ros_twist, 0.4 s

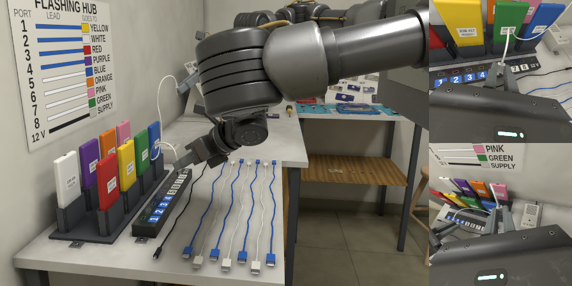R 632 -281 246, 75 32 -57, 39 -92 1, 11. L 589 -53 101, 76 -33 -56, -42 -91 -3, 15. Base. Camera 416 777 394, 11 -95 -28, -99 -11 0

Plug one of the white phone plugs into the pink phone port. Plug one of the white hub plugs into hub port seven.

right_twist: {linear: {x: 0.009, y: 0.007, z: 0.012}, angular: {x: 0.04, y: -0.05, z: -0.09}}
right_gripper: {position: 0.000}
left_twist: {linear: {x: 0.036, y: -0.103, z: -0.027}, angular: {x: -0.18, y: -0.25, z: 0.57}}
left_gripper: {position: 0.000}
cmd_vel: {linear: {x: 0.000, y: 0.000}, angular: {z: 0.000}}
